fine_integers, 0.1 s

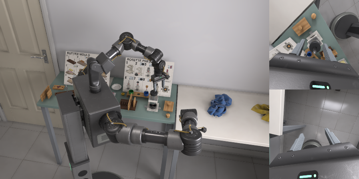R 540 -343 153, 30 -6 -95, -17 -99 1, 72. L 581 169 233, 6 -7 -100, -100 -8 -5, 62. Base. Camera -226 -1092 1368, 34 71 -61, 91 -42 1
53986,-34253,15300,30599,-2631,4845,7187,58083,16926,23285,22954,-21183,1469,6204,0,0,0

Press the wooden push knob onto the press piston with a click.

53992,-34261,15296,30599,-2632,4844,7187,58827,14967,22263,24570,-19153,2052,6204,0,0,-3
